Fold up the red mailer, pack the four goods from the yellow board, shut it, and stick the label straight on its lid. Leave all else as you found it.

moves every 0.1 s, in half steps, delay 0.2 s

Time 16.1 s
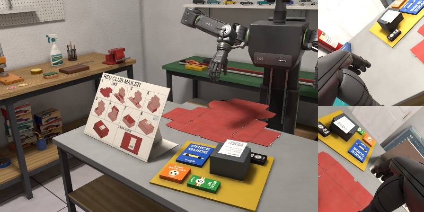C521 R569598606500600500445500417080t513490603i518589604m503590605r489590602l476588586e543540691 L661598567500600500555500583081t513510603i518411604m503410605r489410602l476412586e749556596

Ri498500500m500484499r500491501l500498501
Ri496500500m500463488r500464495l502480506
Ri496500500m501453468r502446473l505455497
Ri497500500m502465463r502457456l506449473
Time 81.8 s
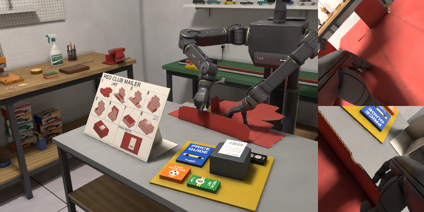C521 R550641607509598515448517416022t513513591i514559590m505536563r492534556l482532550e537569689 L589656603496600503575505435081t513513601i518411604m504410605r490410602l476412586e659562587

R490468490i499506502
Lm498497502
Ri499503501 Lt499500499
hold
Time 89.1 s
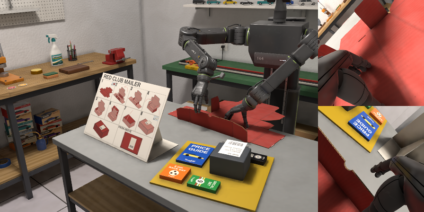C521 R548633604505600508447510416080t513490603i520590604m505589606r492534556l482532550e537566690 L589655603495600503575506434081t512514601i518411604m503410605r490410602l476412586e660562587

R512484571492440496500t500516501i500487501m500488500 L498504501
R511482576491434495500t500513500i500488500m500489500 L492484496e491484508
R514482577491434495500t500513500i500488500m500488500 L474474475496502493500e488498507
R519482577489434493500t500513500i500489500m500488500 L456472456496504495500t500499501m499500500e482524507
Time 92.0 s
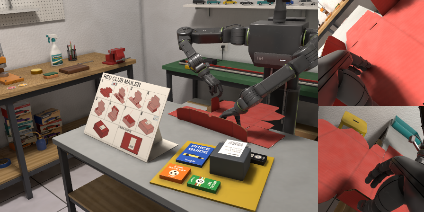C521 R571635651512599507570496428030t512518605i520560605m505561605r492534555l482533550e537571732 L578655592496600502573504432081t513512603i518411604m504409606r490410602l476412586e657576588

R497506497t500507500i500495500m500495500 Lt501494502m497504502
R497512497 Lt501493502
R497516497t500507500i500495500m500495500 Lm497505502
R497518497t500506500i500495500m500495500
R497518497t500506500i500495500m500495500
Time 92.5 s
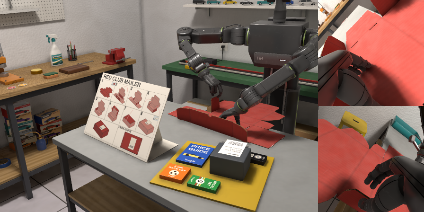C521 R571636651512599507570496428022t512522605i520557605m505557605r492534555l482533550e537571732 L578655592496600502573504431081t512512603i518411604m503409605r490410602l476412586e657576589

R497518497t500506500i500495500m500495500
R499518498t500506500i500495500m500495500
R499518498t500506500i500495500m500495500 Lt501492503m498505503
R499518498t500506500i500494500m500495500
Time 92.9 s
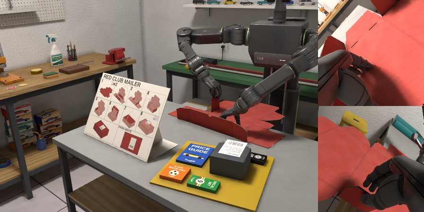C521 R571639651512599507570496428009t512529605i520551605m505552605r492534555l482533550e537572731 L578655592497600502573504431081t512512603i518411604m503410605r490410602l476412586e656576589

R499518496i500494500m500494500 Lt502491503
R499518496t500504499i499498500m500499500 Lm498506503
R497520497t502520492i497492496m499493496r500500499l500500499
R497520497t505535480i496485492m498486491r500500497l500500498
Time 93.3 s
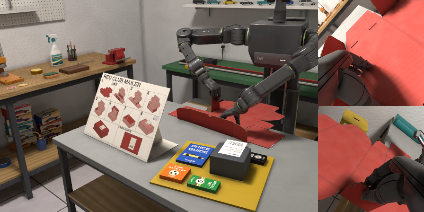C521 R571641651512599507570496428000t512533606i521546606m506546606r492534555l482533550e536573730 L578655592496600502573504431081t512511603i518411604m503409605r490410602l476412586e656576589

R497520497t507541471i495479488m498481487
R497520497i496478488m498480487l501500498 Lm498507503
Rt506538473r500500498l501501498
Rt506538472m498480488r500500498
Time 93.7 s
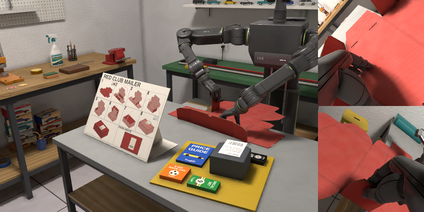C521 R571643650512599507570496428000t513537605i518546606m507546605r492534554l482533548e536573729 L579655592496600502573504431081t512511603i518411604m503409605r490410602l476412586e656576589

Ri495478488r500500498l500500498 Lm499508503
Lt503492502
Rr500500498l500500498
hold
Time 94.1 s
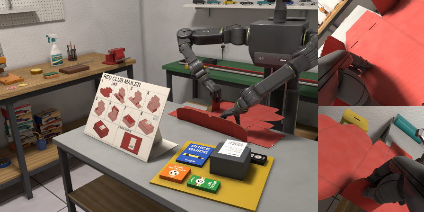C521 R572643650512599507570496429000t513538604i520547606m505547605r492534551l482533546e536574729 L579655592496600501573504431081t512511603i518411604m503409605r490410602l476412586e656576589

Lt504491502m499508503
R491512495503500500500r500501498l500501499 Lm499509503
R485508489504500499500 Lt504491503
R479502481507500496500
R473498473509500495500 Lm500509503
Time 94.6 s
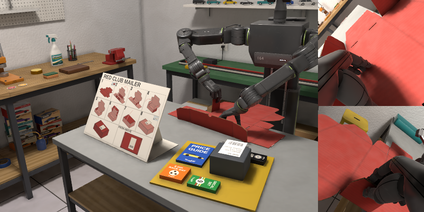C521 R572643650512599507570496429000t513538604i520547606m505547605r492534549l482534544e536574729 L579655592497600501573503431081t512511603i518411604m503409605r490410602l476412586e656576589

R468496467509500495500e492492462 Lm500510503
R464496462509500495500 Lt504491502
R461502459509500495500 Lm501510503
R461504459509500495500 Lt504492502
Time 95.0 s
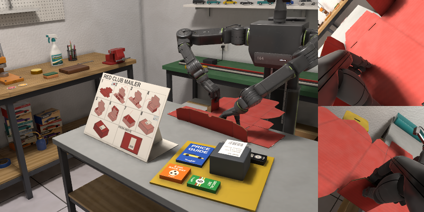C521 R569642648515598511570497429000t514538604i520547606m505547606r492535548l482535543e535573725 L579655592496600501573504432081t512510603i518411604m502409605r490410602l476412586e656576589

R461508459509502495500t505537473m498478485r500501499l500501499
R461512459509502495500 Lm505511503
R461522459509502495500
R462530464510502497500 Lm506512503
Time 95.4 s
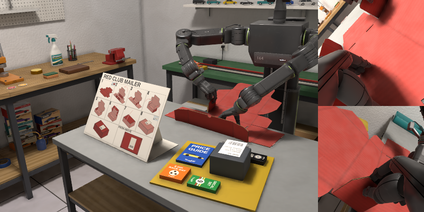C521 R564641643519597517571499429000t514539604i520547606m506548607r492535547l482535543e534573718 L578655592497600501574503432081t514510603i518411604m499409605r489410602l476412586e656576589

R465538467510502497500 Lt503492502
R466544471510502497500 Lm505513503
R472548479509500498500 Lt502492502m506513503
R481548487507500499500 Lm506514503
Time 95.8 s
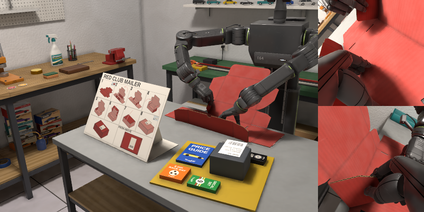C521 R559642637522595522570500429000t512542602i520548606m507551607r492535547l482536542e534574710 L578655592497600500574503433081t514509603i518411604m500408605r489410602l476412586e656576589

R491548495t509532476r499501500 Lt501492502
R497546503505500503500e503510485 Lt500492502m506515502
R501542507
Lt499492502m506516502
